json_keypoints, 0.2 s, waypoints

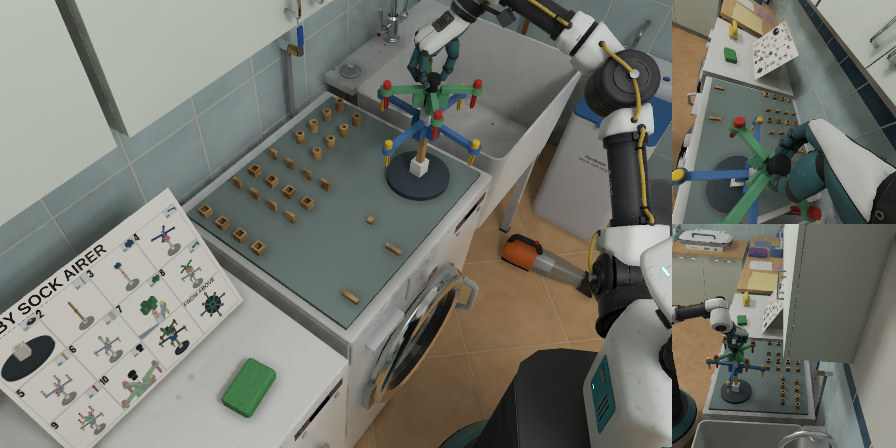R 388 -614 1167, -3 0 -100, 90 43 -2, 26, tips 15 24 124, 25 65 126, 6 65 125, -10 43 56, -22 42 51. Base. Camera 463 367 1901, 8 -61 -79, -99 -13 0
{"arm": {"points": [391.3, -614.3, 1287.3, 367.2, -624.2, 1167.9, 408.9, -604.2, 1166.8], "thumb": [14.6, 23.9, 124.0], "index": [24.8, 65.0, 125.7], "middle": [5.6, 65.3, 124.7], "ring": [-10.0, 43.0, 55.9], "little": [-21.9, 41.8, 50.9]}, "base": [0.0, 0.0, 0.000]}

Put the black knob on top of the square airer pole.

{"arm": {"points": [391.7, -614.4, 1285.9, 373.8, -620.4, 1166.3, 402.7, -607.7, 1165.5], "thumb": [16.0, 36.5, 121.1], "index": [23.8, 59.7, 124.4], "middle": [6.3, 61.1, 123.2], "ring": [-10.2, 43.2, 55.7], "little": [-21.5, 41.9, 50.9]}}
